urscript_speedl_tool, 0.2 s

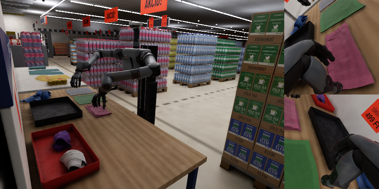R -593 402 1519, -1 99 -11, -13 -11 -99, 47, tips 17 15 124, 26 78 125, 6 79 125, -15 79 121. L -294 465 1180, 2 100 -1, 76 -2 -65, 55, tips 16 -11 124, 27 -82 125, 6 -83 125, -16 -82 121. Base. Camera 537, 1 29 96, 100 -4 0

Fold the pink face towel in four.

speedl(in_tool([-0.080, -0.098, -0.002, -0.13, 0.02, -0.21]), a=5) # right
rq_move(134) # right
set_thumb([0.000, 0.005, 0.000]) # right
set_index([0.000, 0.000, 0.000]) # right
set_middle([0.000, -0.005, 0.002]) # right
set_ring([0.000, -0.006, 0.000]) # right
speedl(in_tool([0.019, 0.001, 0.042, 0.04, 0.01, 0.54]), a=5) # left
rq_move(110) # left
set_thumb([0.000, 0.000, 0.000]) # left
set_index([0.000, 0.000, 0.000]) # left
set_middle([0.000, 0.000, 0.000]) # left
set_ring([0.000, 0.000, 0.000]) # left
set_base([0.000, 0.000, 0.00])
